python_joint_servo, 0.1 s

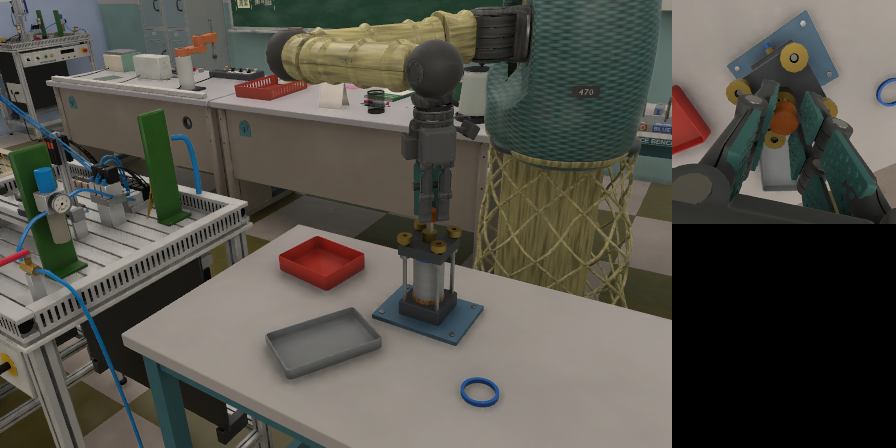R joints 91 60 93 107 -88 -93 119, 712 -324 217, 0 0 -100, 95 32 0, 21. Torso joints 668. Base. Camera 1600 -281 607, -88 -21 -43, -21 98 -5
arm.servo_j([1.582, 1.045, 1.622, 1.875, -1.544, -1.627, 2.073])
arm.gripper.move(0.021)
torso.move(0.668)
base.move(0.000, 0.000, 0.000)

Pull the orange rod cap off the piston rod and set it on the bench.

arm.servo_j([1.585, 1.045, 1.622, 1.874, -1.541, -1.630, 2.072])
arm.gripper.move(0.010)
